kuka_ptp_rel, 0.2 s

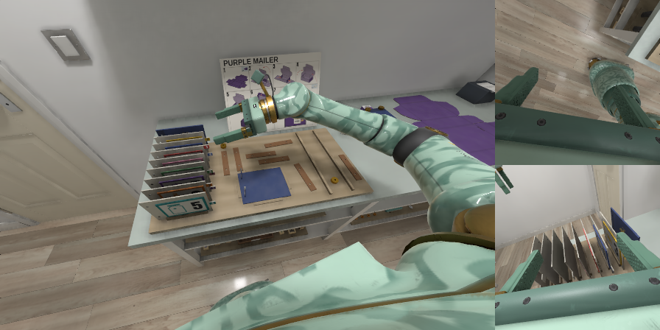R joints 63 52 -57 107 -73 44 -56, 521 -87 219, 24 93 -28, 96 -27 -9, 110. L joints 157 85 -128 116 153 -135 81, 368 435 264, 0 0 -100, 0 -100 0, 110. Torso joints 295. Base. Head -21 51. Camera 154 -27 504, 58 -22 -78, -36 -93 0

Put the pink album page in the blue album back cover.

R: PTP_REL {A1 -1.52, A2 -0.34, A3 1.30, A4 -0.25, A5 -5.48, A6 4.82, A7 -3.77}
L: PTP_REL {A1 -0.11, A2 0.02, A3 -0.04, A4 0.02, A5 -0.19, A6 0.17, A7 -0.13}
